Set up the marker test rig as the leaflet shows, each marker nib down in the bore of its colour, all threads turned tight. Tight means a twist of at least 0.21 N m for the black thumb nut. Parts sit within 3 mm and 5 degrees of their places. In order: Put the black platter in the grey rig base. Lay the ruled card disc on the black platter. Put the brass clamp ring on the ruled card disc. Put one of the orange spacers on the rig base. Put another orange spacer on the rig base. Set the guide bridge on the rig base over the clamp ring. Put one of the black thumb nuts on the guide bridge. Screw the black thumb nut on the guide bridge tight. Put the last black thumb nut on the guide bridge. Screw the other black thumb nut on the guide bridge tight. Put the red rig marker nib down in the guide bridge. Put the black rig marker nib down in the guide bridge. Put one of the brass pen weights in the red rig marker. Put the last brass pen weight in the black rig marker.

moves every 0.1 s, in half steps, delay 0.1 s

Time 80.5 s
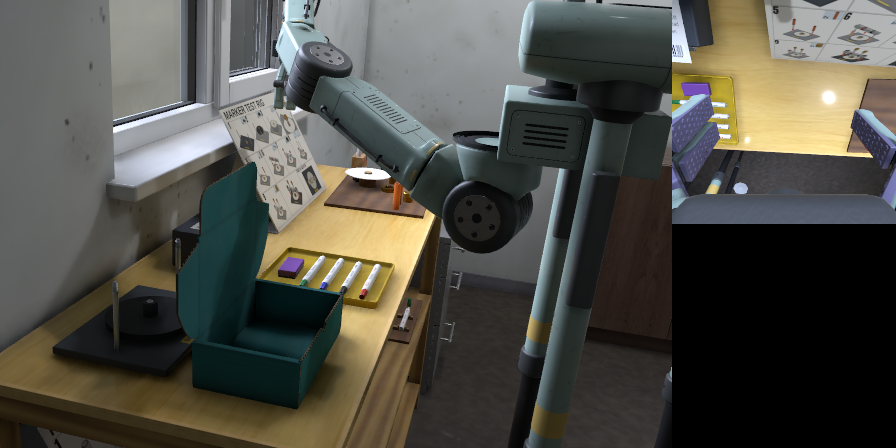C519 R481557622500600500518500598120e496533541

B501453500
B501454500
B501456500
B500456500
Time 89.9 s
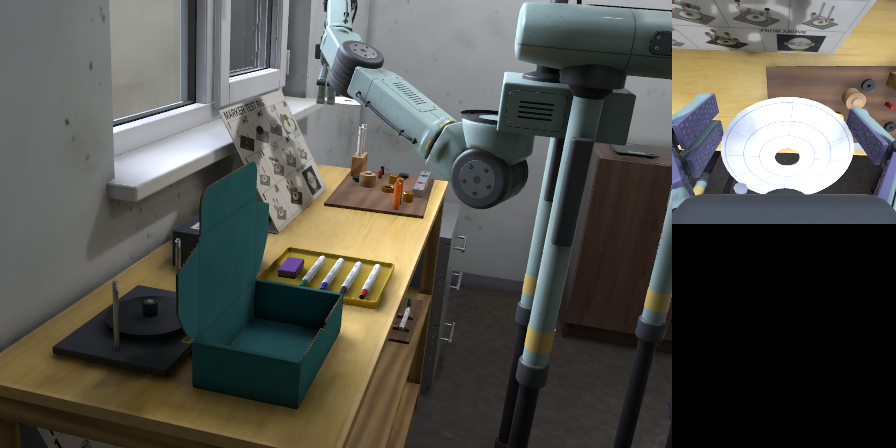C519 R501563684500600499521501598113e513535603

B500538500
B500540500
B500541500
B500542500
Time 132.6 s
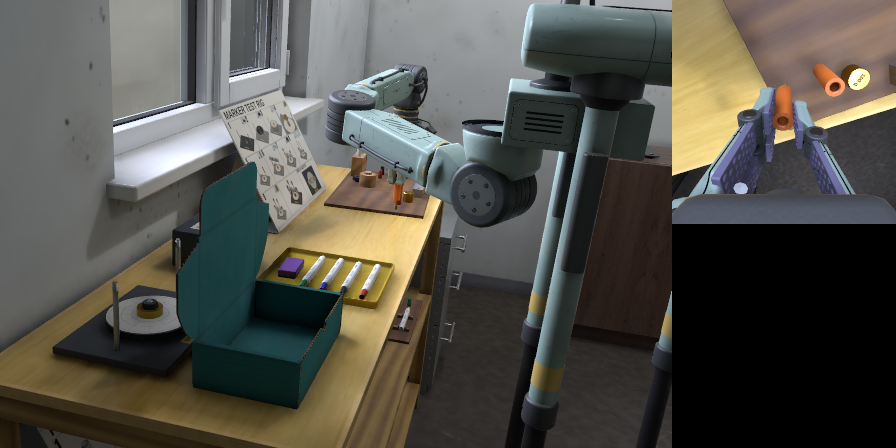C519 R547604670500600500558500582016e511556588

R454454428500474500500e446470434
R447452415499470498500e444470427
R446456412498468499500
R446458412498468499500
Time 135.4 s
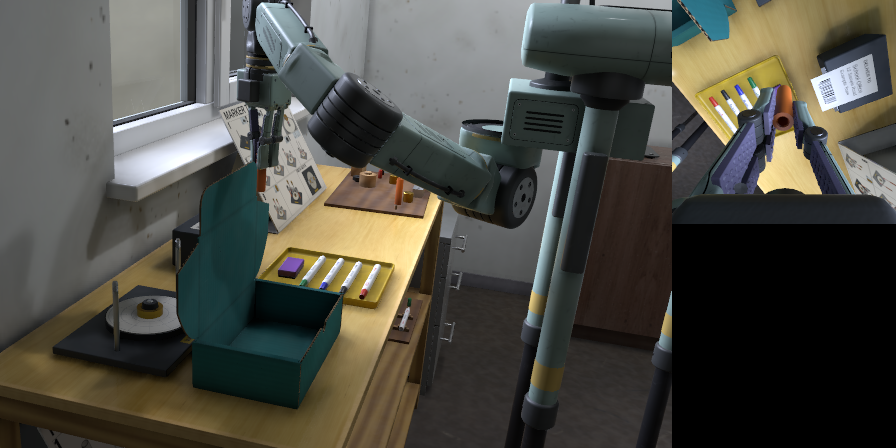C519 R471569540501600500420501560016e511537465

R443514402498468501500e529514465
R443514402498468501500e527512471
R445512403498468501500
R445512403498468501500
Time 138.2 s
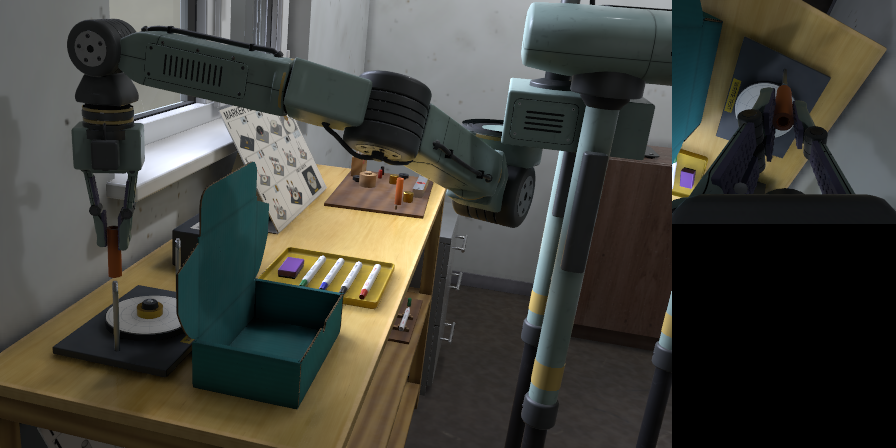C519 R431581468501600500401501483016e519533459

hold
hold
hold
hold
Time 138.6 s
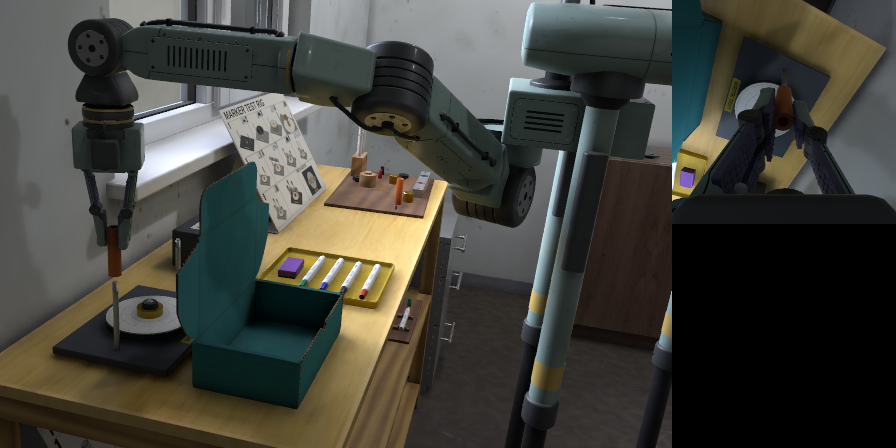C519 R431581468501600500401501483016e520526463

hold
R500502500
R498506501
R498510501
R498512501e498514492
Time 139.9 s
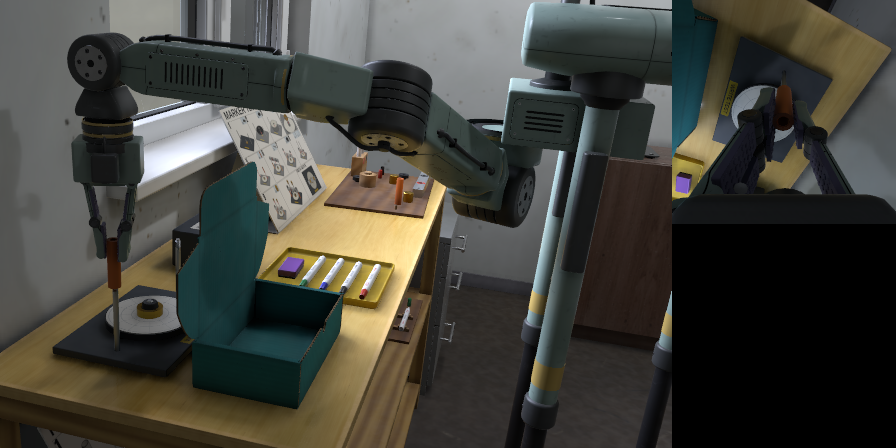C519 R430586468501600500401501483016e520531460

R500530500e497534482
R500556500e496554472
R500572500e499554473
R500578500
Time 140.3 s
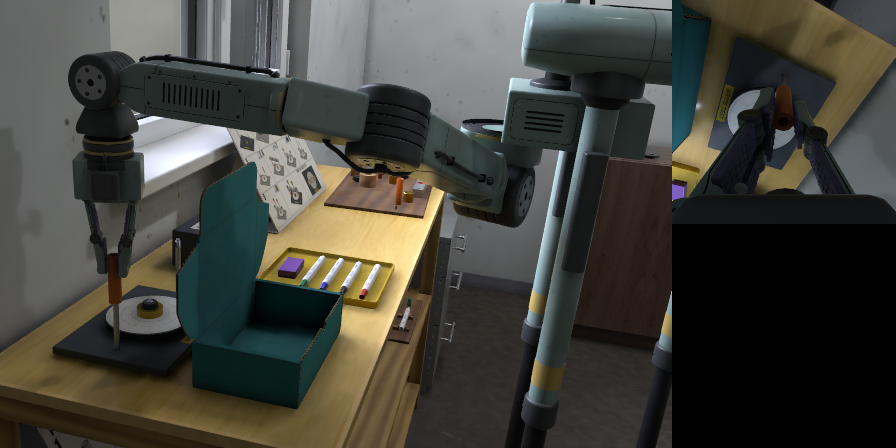C519 R430594468501600500401501483016e519537457

R500570500
R500558500
R500546500
R500532500
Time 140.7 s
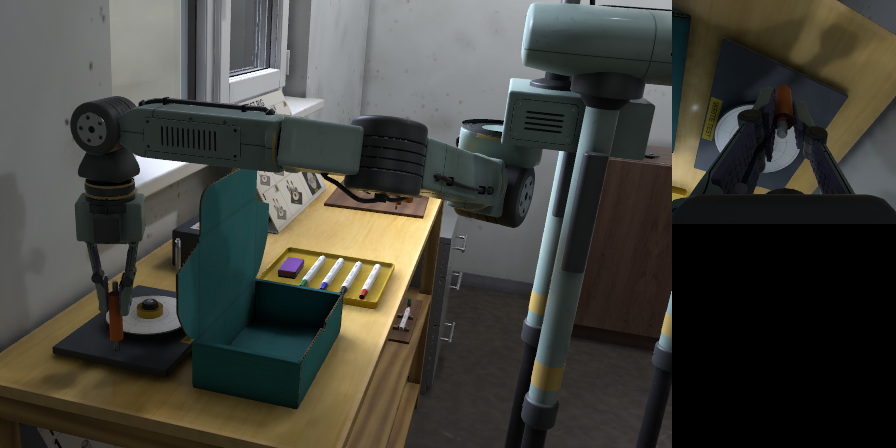C519 R430607468501600500401501483016e519545453

R498518501500500500513
R500508500
hold
R500500500
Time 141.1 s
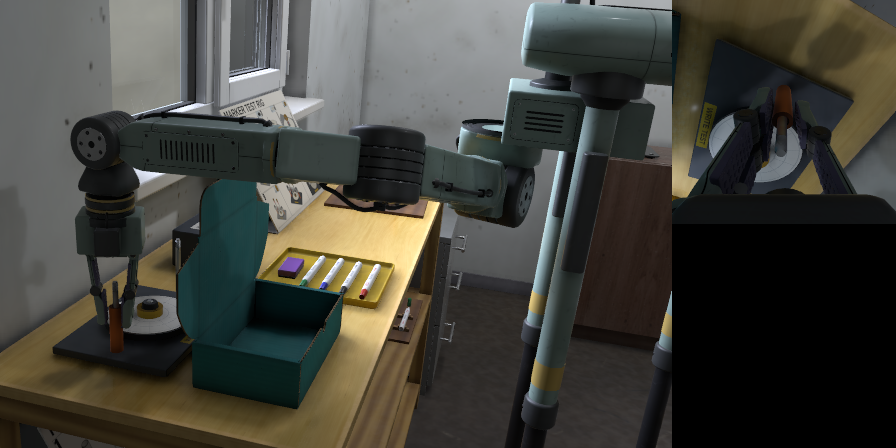C519 R430611468501600500401501483025e519548452

hold
hold
hold
R500484500
R500466500
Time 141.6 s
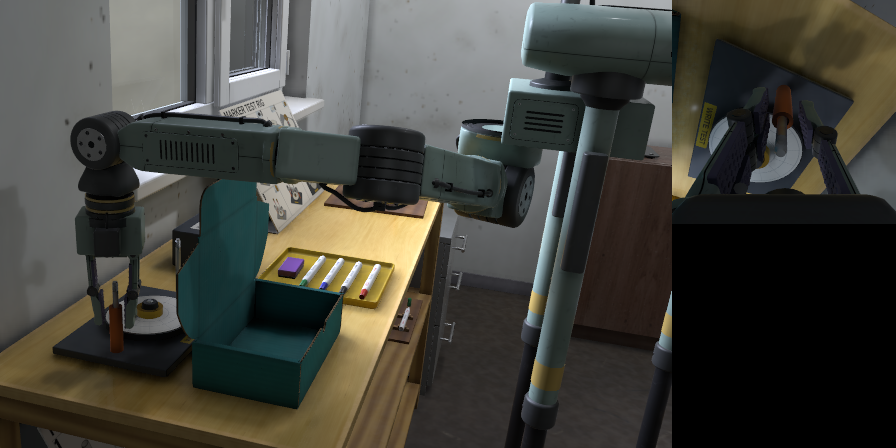C519 R430611468501600500401501483029e519548452

R500440500e503468510
R500424500500502500503e502460514
R503424503
R507440510500504500500
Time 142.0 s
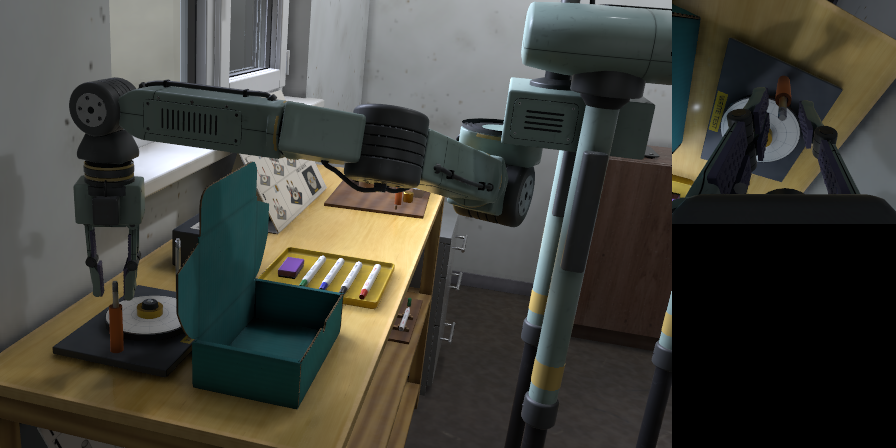C519 R430598468501600500401501484031e519542454

R520460534500510500500
R534468561500520500500
R546472582500528500500e518494491
R554474593500530500500e516500489
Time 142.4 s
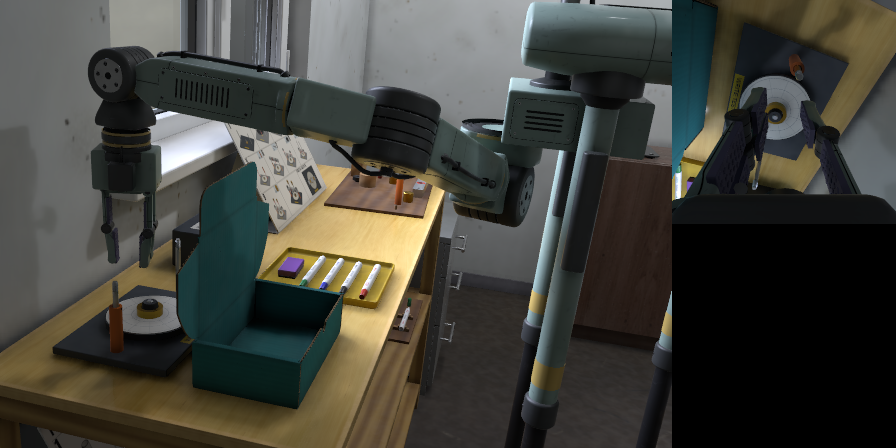C519 R435589476500600500400500493032e522538454

R557478598499532498500e513494494
R558480600499534498500e509484502
R557480598501534498500e504482507
R558480600502534499500e500484508
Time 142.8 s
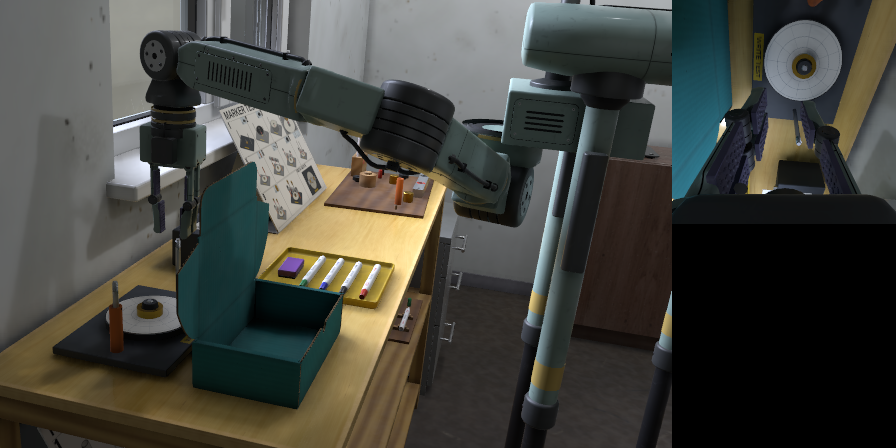C519 R446585496500600499401500516032e525536453

R558480600502534499500e488502508
R558482600502534499500e477518507
R558482600501534498500
R560482599501532498500
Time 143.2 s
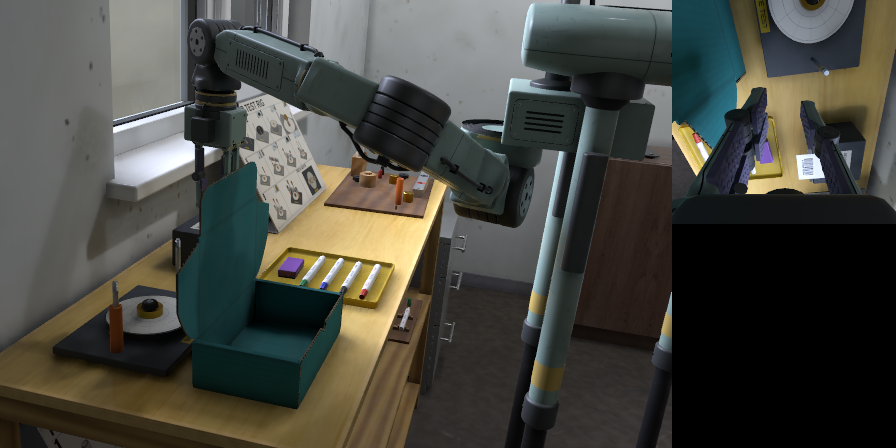C519 R458581516500600499408500539032e523535455

R561480599501532498500
R563480598502534499500e472484533
R563482596502534499500e471480537
R565484596502532499500e470480542
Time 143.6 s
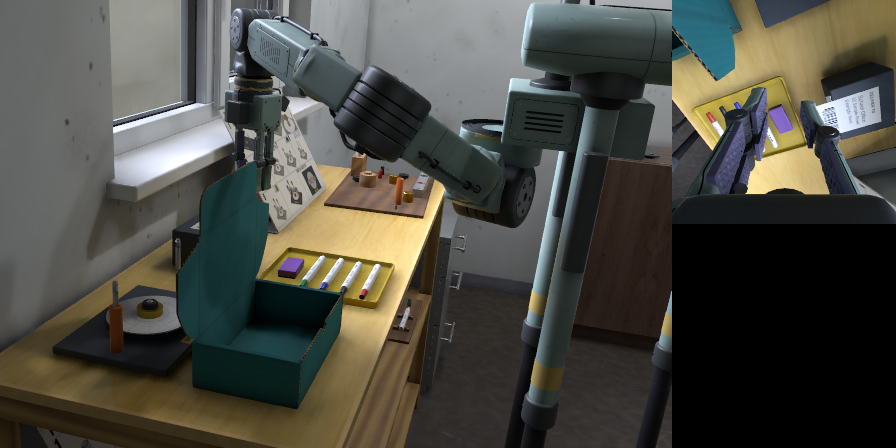C519 R470576536500600499420500559032e517533460

R567484595501532498500e462488548
R566484593499532498500e445510555
R568484593500532500500e445508562
R566484592502530499500
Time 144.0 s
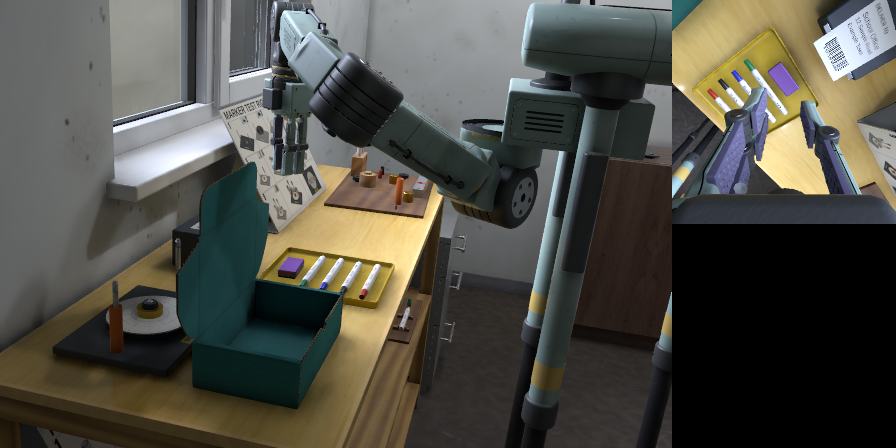C519 R484573556500600499435501576032e509531470

R568482591502530499500
R566482592502532499500e455496583
R566486592502532499500e450508593
R566492593501532498500
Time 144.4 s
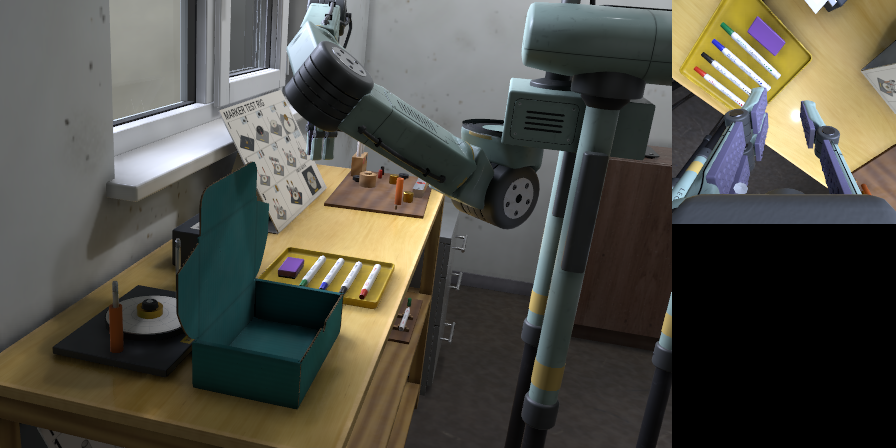C519 R498570575499600500454500589032e500529485

R568504593501532498500
R569518589500534500500
R567538583502534499500
R565554575502534499500e469542594
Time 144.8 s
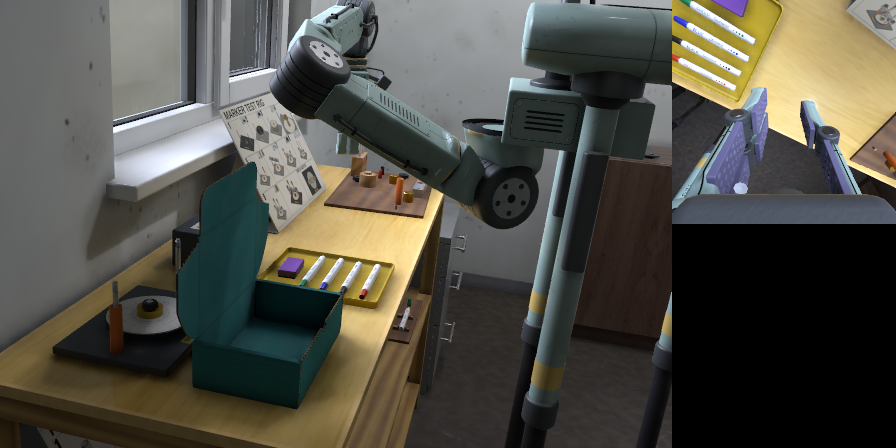C519 R511571594500600499476501597032e493529505

R561568568502534499500e468556592
R558576565502532499500e479546587
R557578563502532499500
R556576559502532499500
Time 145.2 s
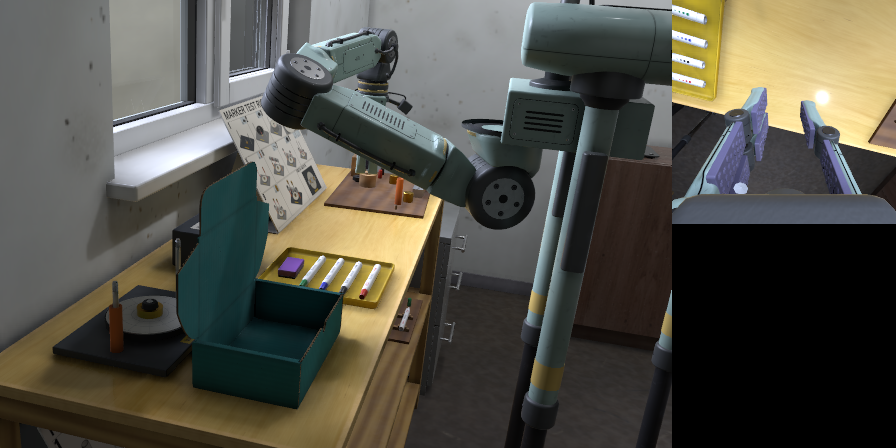C519 R524585608500600500499500600032e487537525

R553570554502530499500
R544560546502524499500
R532544532502518499500
R518526520500512500500
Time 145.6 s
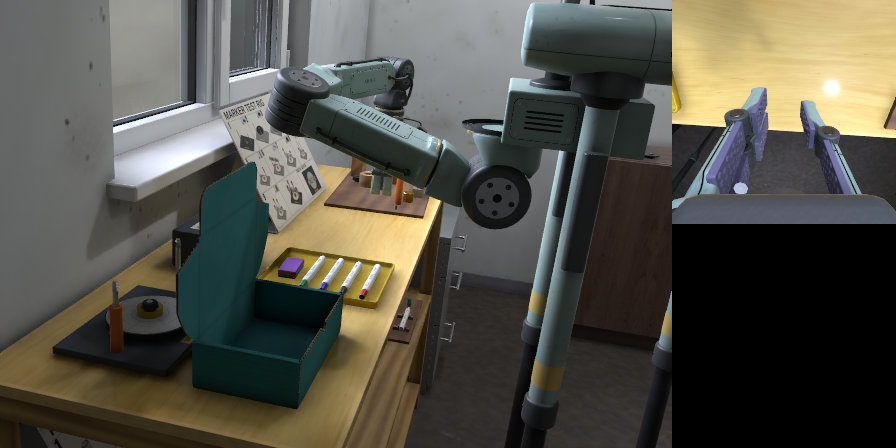C519 R534599619500600500519500598032e487544540

R507512510
hold
R500500500502500499500
hold
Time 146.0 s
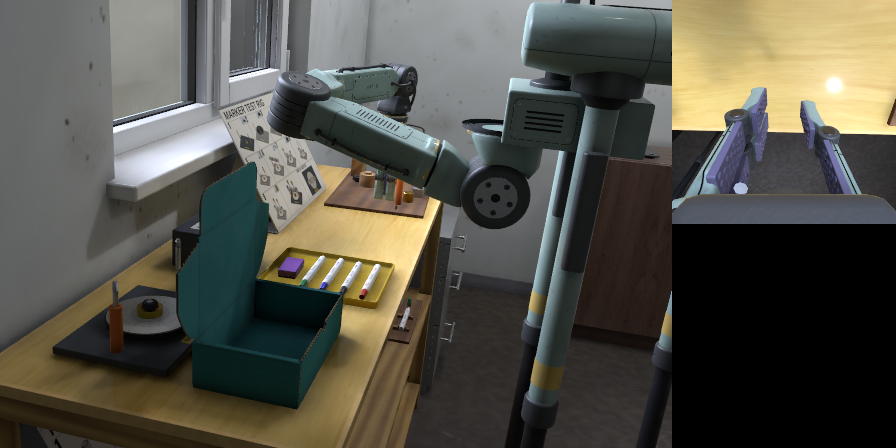C519 R535601620500600500522500597032e487546545

hold
B500497500
B500492500
B500485500
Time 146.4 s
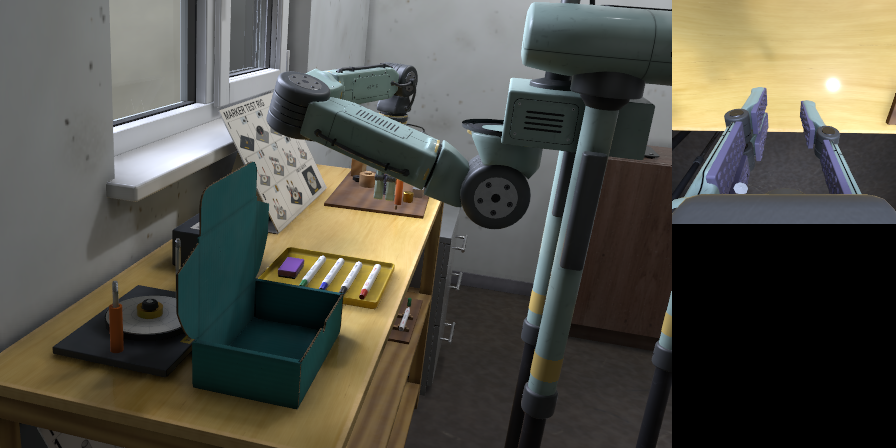C519 R536601621500600500523500597032e487546544

B500479500
B500474500
B501469500
B501465500
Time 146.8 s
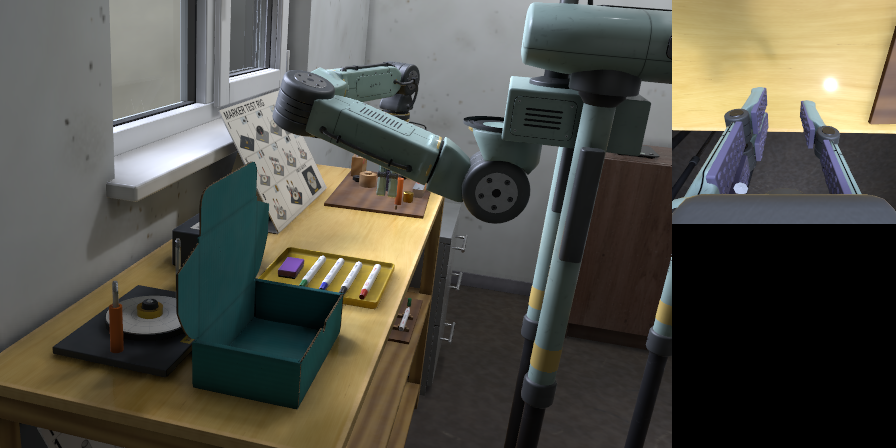C519 R538601630500600500523500597032e489546552

B501461501
B500458501
B500457500
B500456500
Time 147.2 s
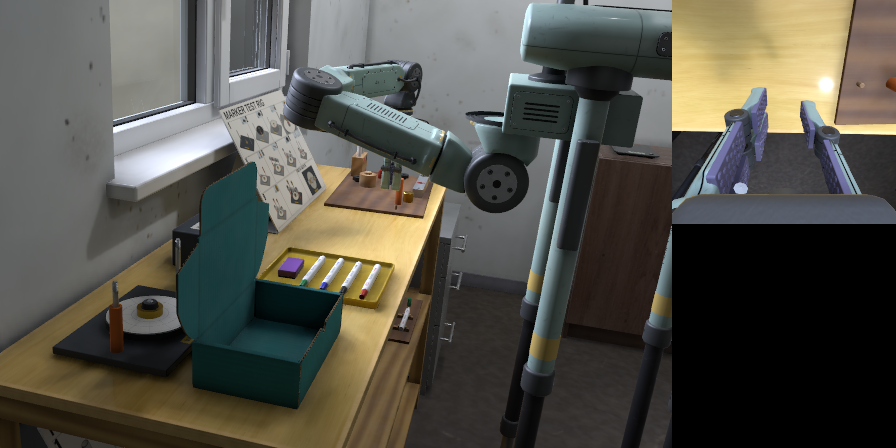C519 R541601645500600500522500597032e493546567

B501456500
B501457501
B501458500
B500460500
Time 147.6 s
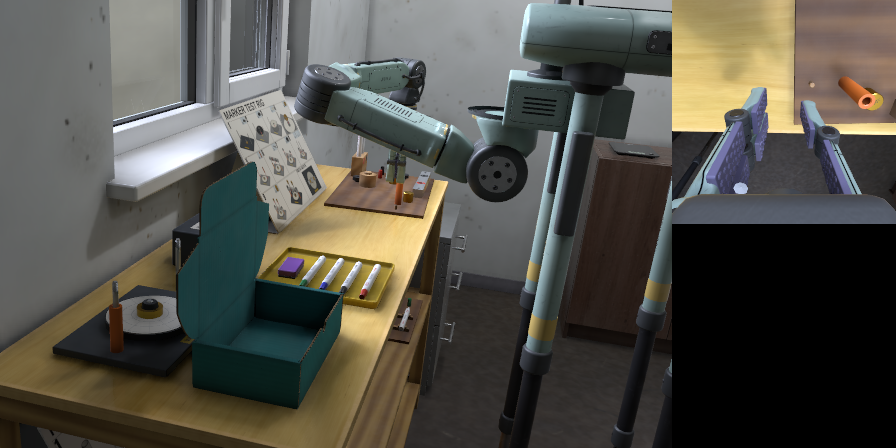C519 R545601663500600500522500597032e497546584

B500463500
B500467501
B501473501
B501478500
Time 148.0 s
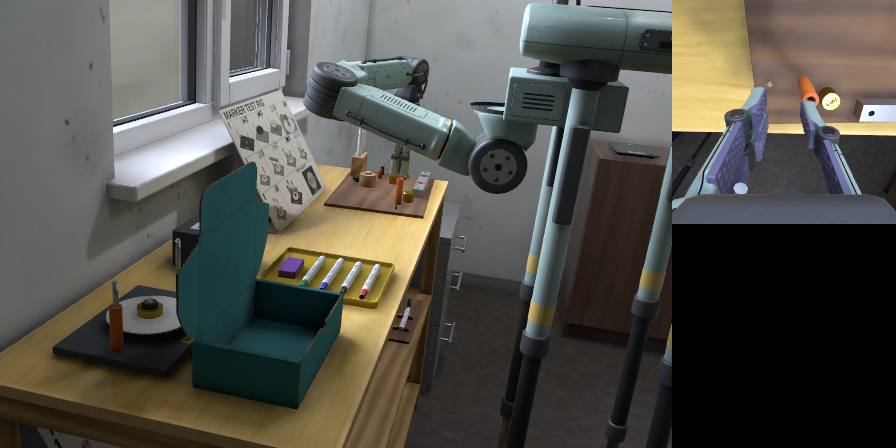C519 R549601677500600500522500597032e500546599

B500484500
B500490500
hold
hold
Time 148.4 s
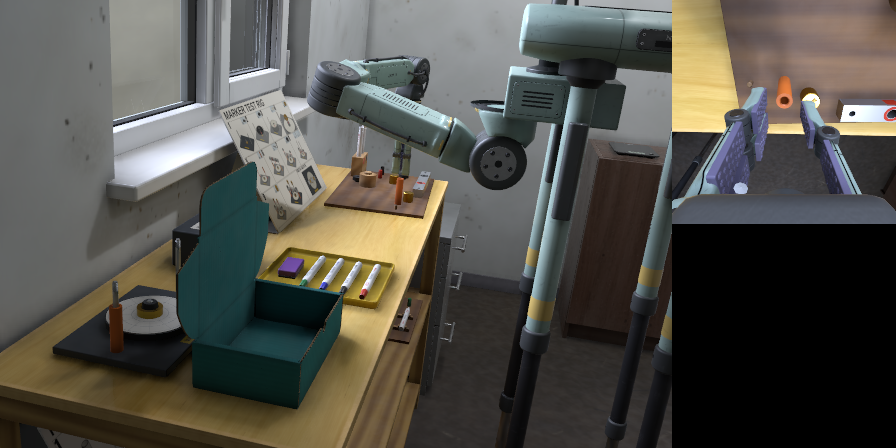C519 R550601683500600500522500597032e502546606

hold
R500500500
hold
hold
R500516500
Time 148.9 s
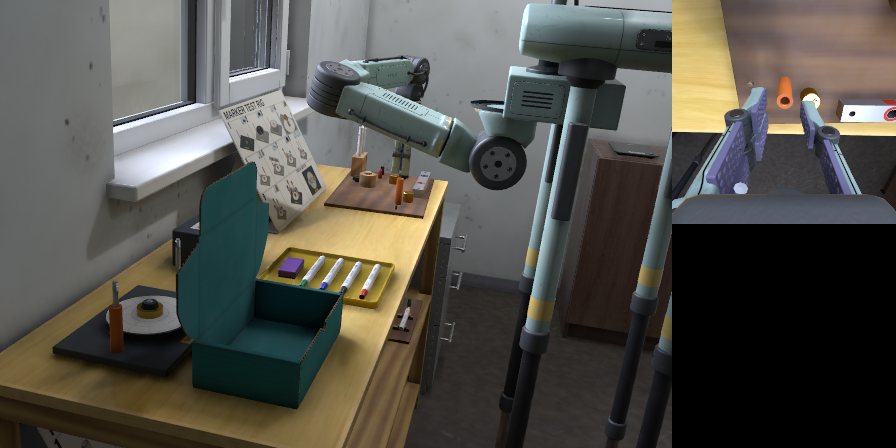C519 R550601683500600500522500597032e502546606

R501532502
R501544502
R501544502
R500534500
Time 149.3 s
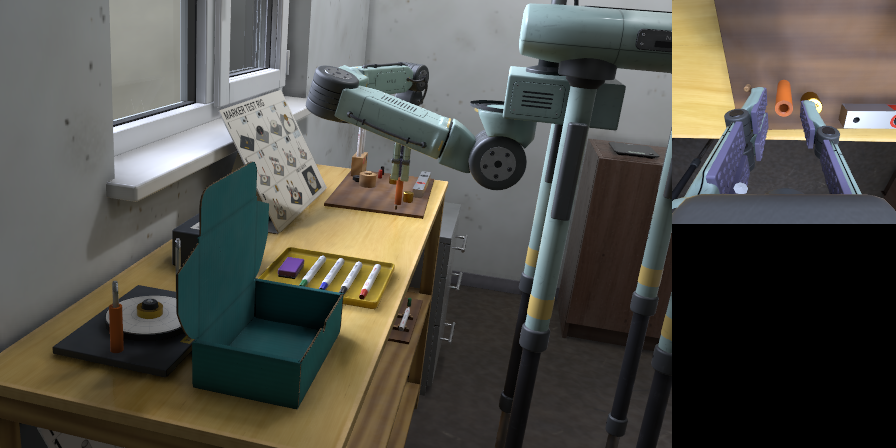C519 R550607683500600500522500597032e501548607

R500522500
R500510500
hold
hold
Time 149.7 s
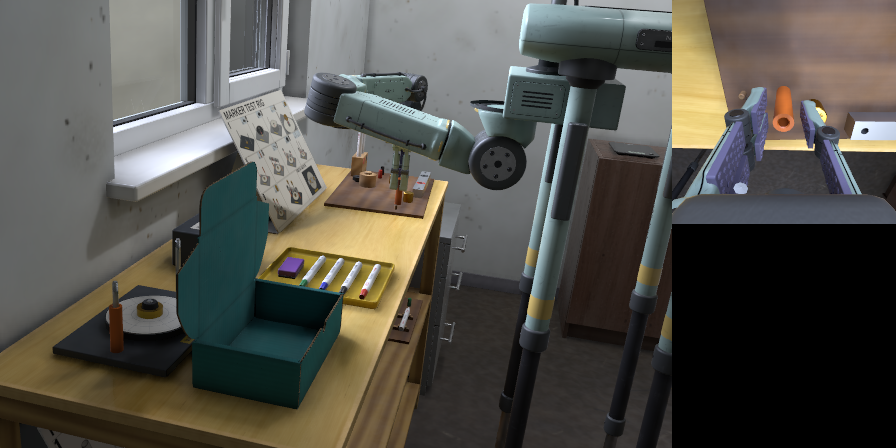C519 R550612683500600500522500598032e501551607

R500500500500500500475
hold
hold
hold
hold
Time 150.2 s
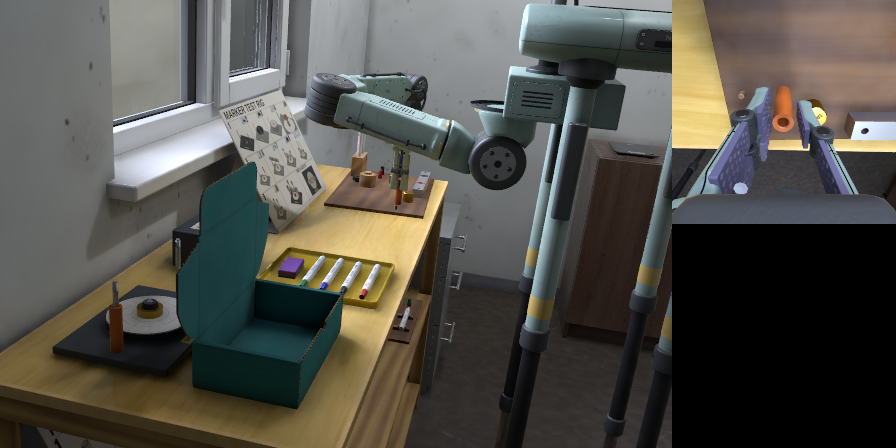C519 R550612683500600500522500598021e501551607

hold
hold
hold
hold
hold
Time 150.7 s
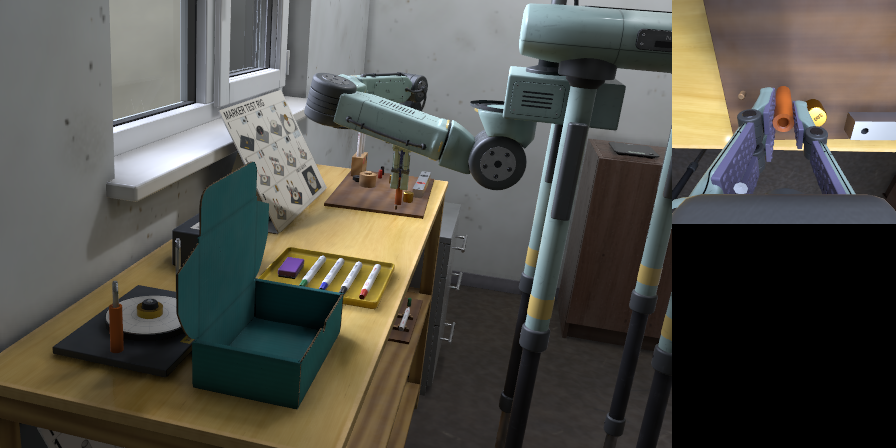C519 R550612683500600500522500598016e501551607

R500484500
R500468500
R499454496e507470494
R495452491500498500500e504472486
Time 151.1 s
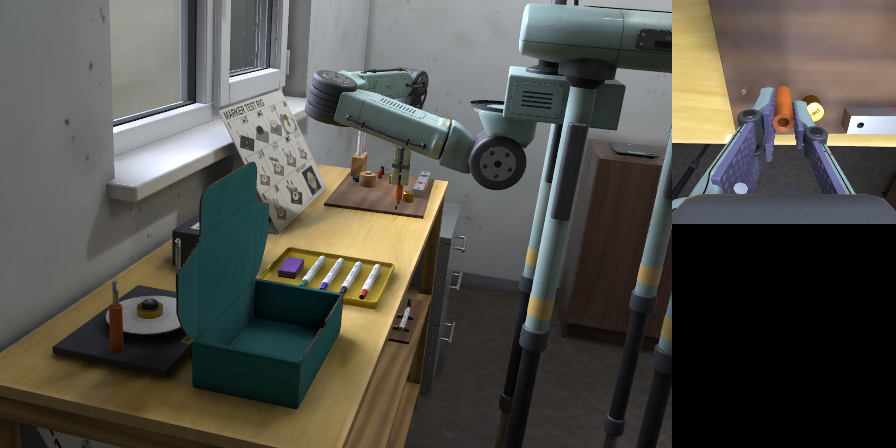C519 R550608683500600500522500597016e501550607

R481460470500492500500e497478461
R464470446500484500500
R446478422500478500500
R441482409498476501500
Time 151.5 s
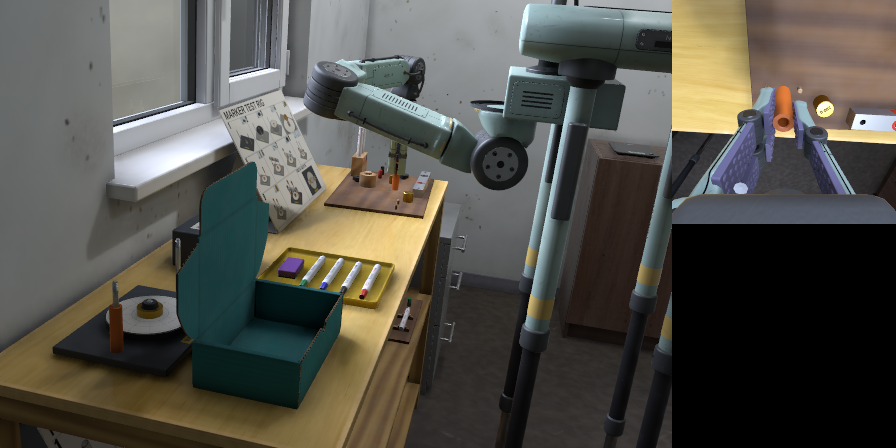C519 R545600675500600501515499599016e501545599

R438484405498476499500
R437486404498474499500e507500377
R437488404498474501500
R437488404498474501500
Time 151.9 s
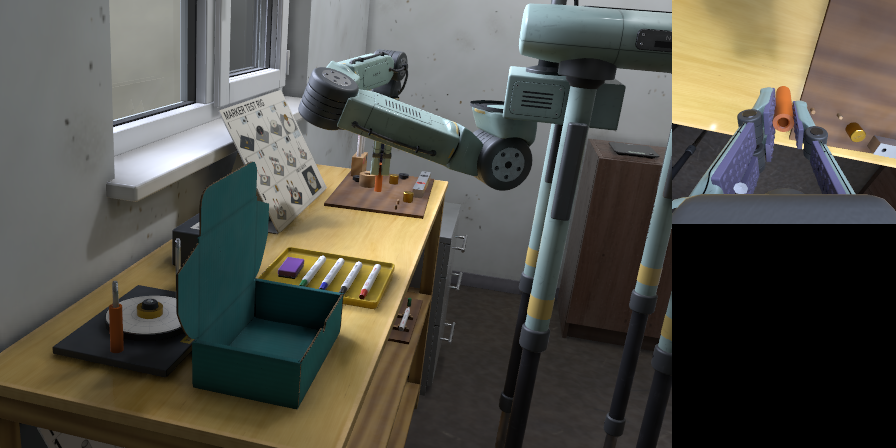C519 R532597655500600501497499600016e500546574

R437486402498474501500
R434486400498474501500
R434488400498474501500
R437488404500474500500e560492396
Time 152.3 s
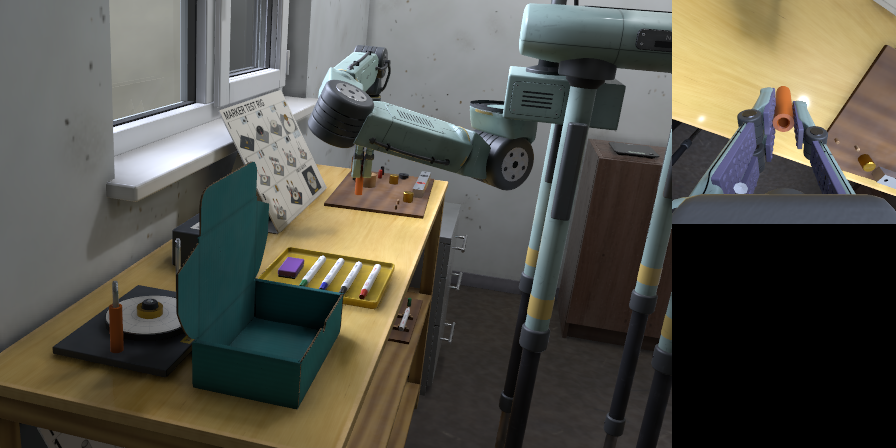C519 R520594635500600501479499598016e506549549

R434488400500472500500e573476398
R437486402498474501500e570482411
R437488402498474501500e562504424
R435488402498474501500e566492433
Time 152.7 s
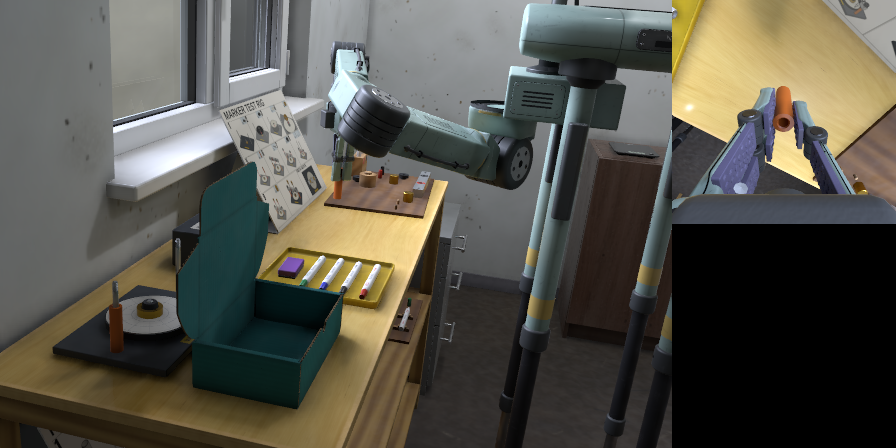C519 R508592617500600501463499593016e519547529

R435488402500474500500e571476442
R437486402500474500500e565484450
R437486404498474501500e549498461
R435488402498472501500e541506468
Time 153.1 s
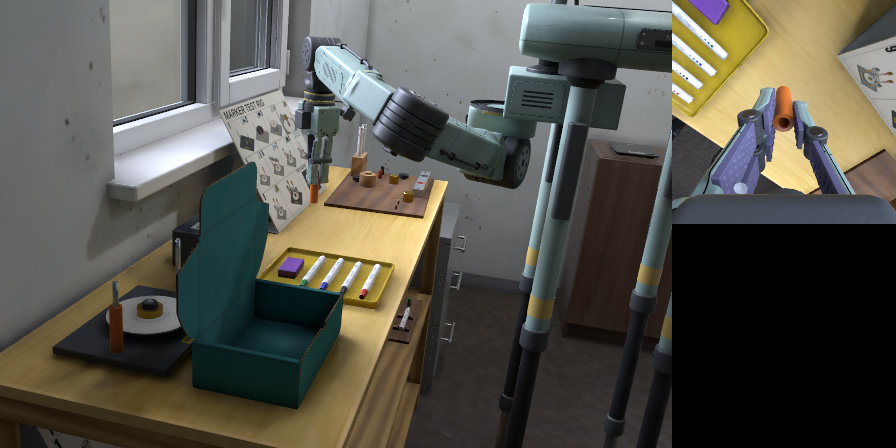C519 R494589594500600501444499583016e533545516

R435488402499472502500e535504476
R437488402499474502500e531504479
R435486404498474501500e523502485
R435486402498474501500e523480493
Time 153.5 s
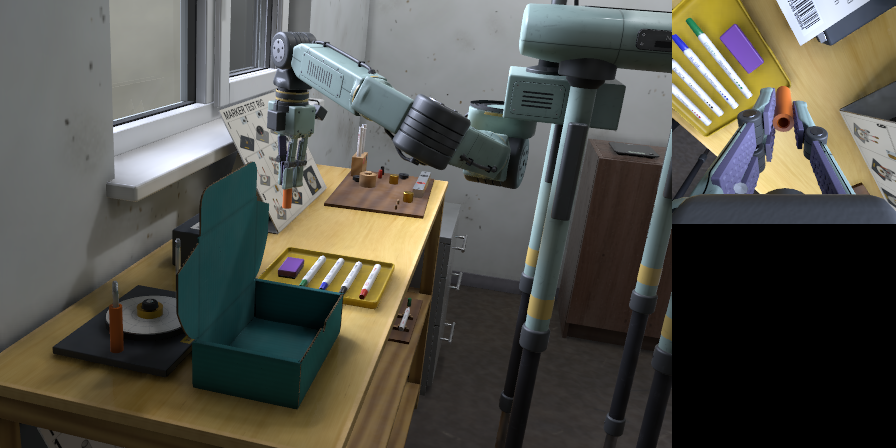C519 R481586574500600501429499571016e541547510

R435488404498474501500e521464500
R435486402499474502500e513472502
R435486404499474502500e499490504
R435488402499474502500e490498507
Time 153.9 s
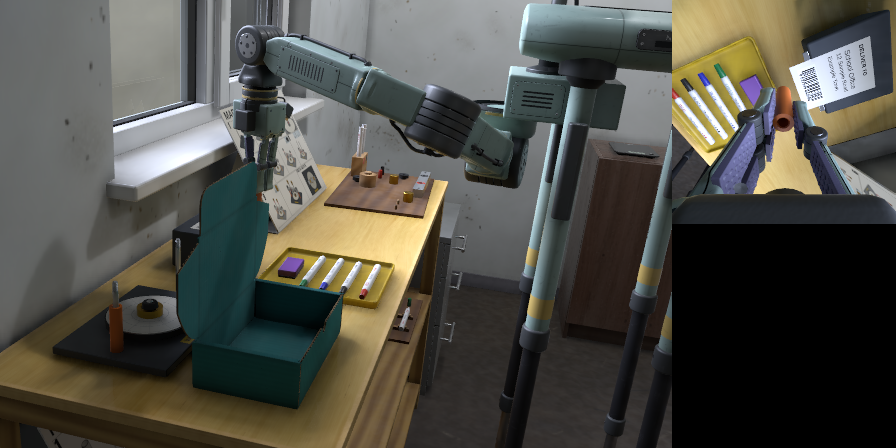C519 R468584554500600501417500556016e544543510

R435488404499474502500e482498511
R435488404498474501500e474496518
R435490404498474501500
R436492406499474502500
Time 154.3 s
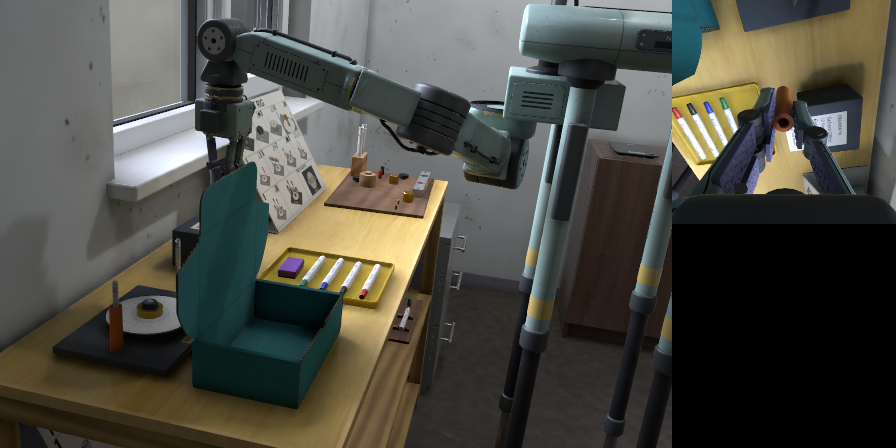C519 R455581533501600501408500540016e541542512

R440496413499476502500
R448500426498478501500
R462506448496486501500
R475508472496492501500e482498518
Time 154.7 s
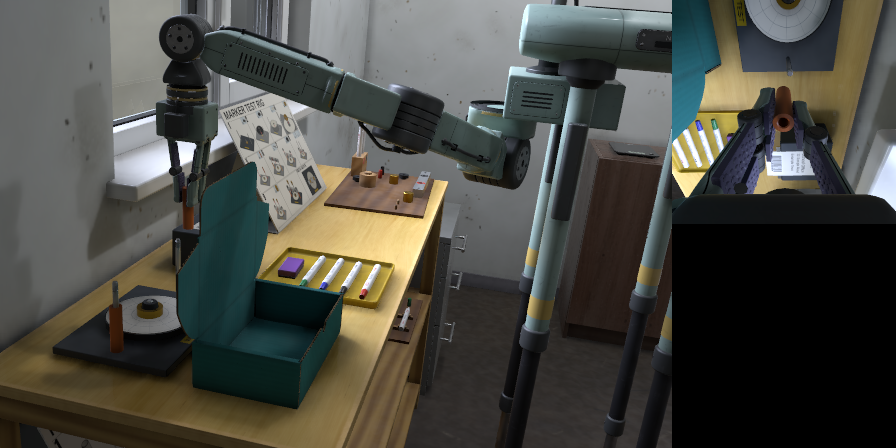C519 R444580516500600501403500524016e532544518

R488506489
hold
hold
hold
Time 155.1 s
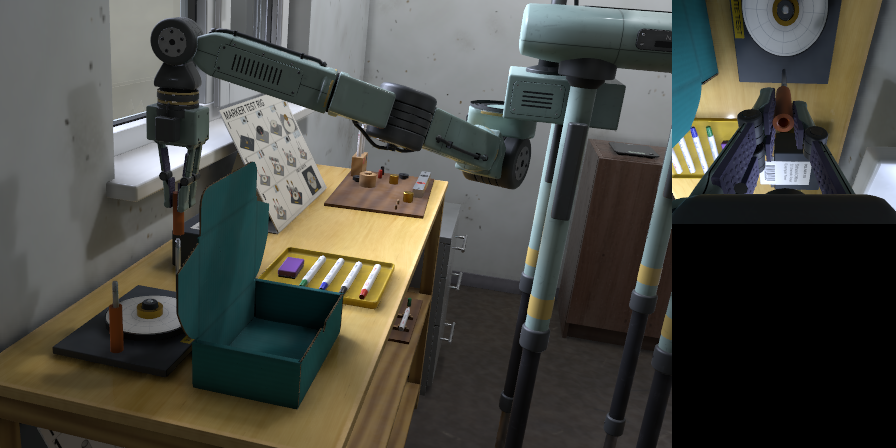C519 R442581513500600500403500523016e529543520

hold
R498500501e504484505
R498500501e507466510
Re508458514
Re509458516
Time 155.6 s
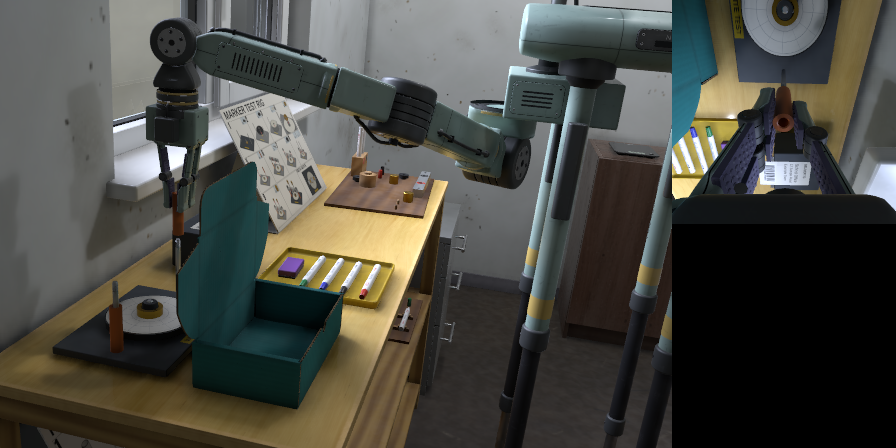C519 R442582513500600500403500523016e530540521

Re505458519
Re506460521
Re504462522
Re502466522
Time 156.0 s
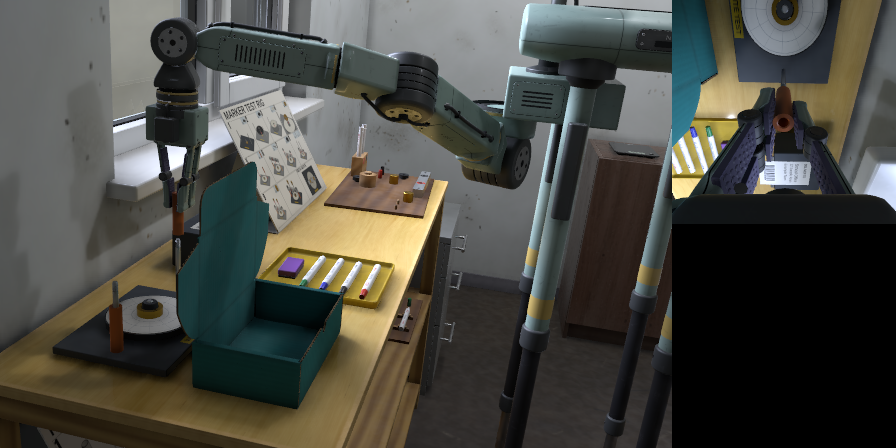C519 R442581514500600500403500523016e531532525

hold
hold
hold
hold
R500504500
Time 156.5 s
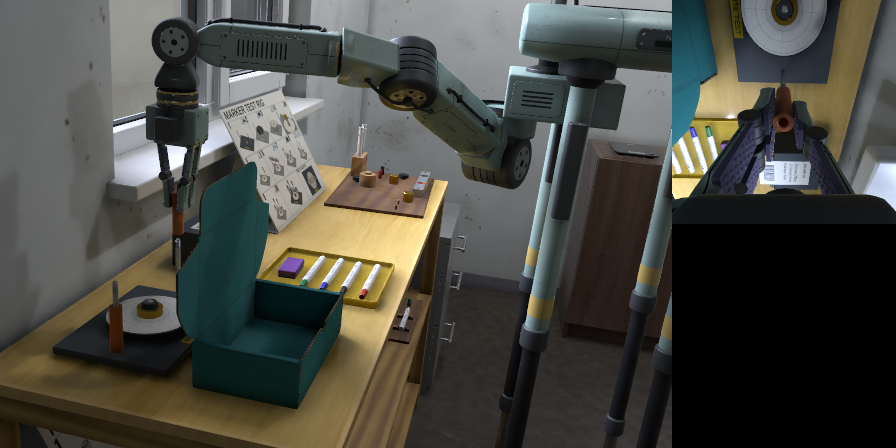C519 R442581514500600500403500523016e531527527

R500508500
R500512500
R500512500e504512491
R500512500e503514489
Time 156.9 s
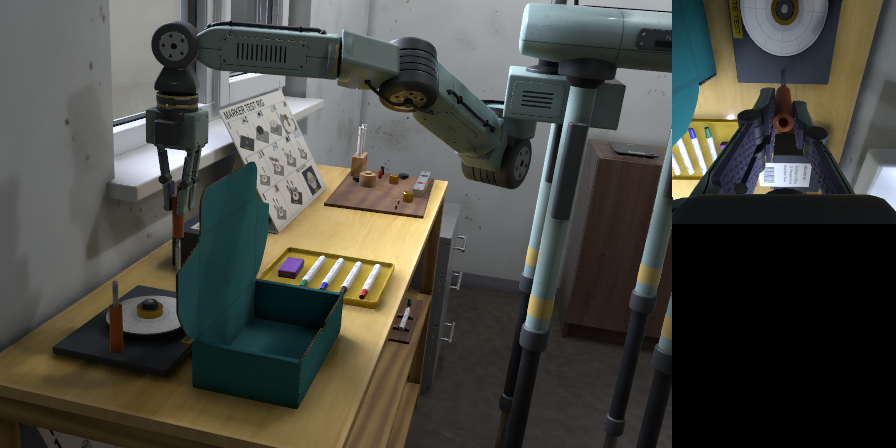C519 R442583514500600500403500523016e531528527

R500512500e504512491
R500510500e502510491
R500510500
R500506500
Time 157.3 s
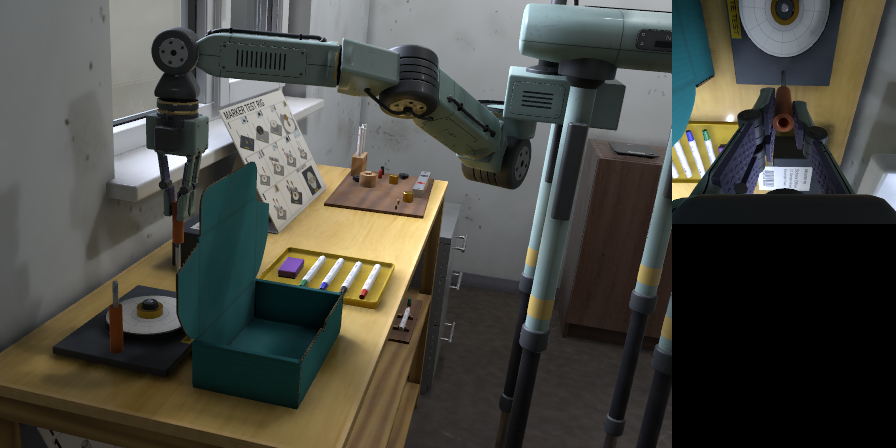C519 R442585514500600500403500523016e532530525

hold
hold
R500512500e502512491
R500530500e503526482
R500556500e504544472
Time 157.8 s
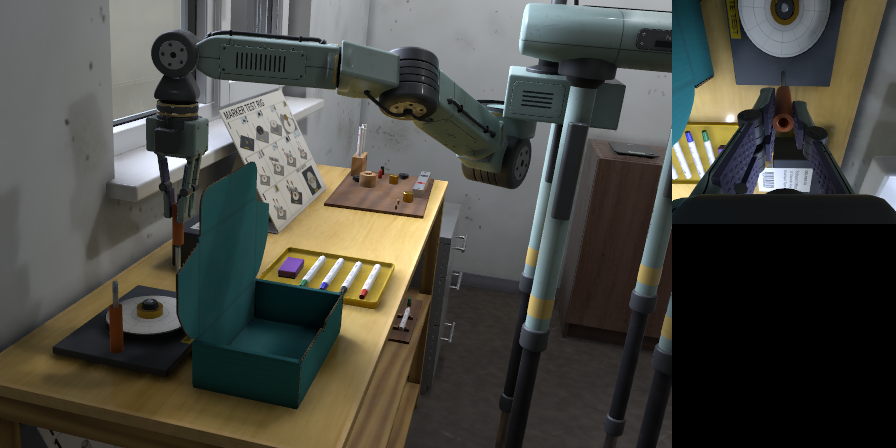C519 R442586514500600500403500523016e532532524

R500574500502498501500e504548470
R498578501
R500570500
R501554502
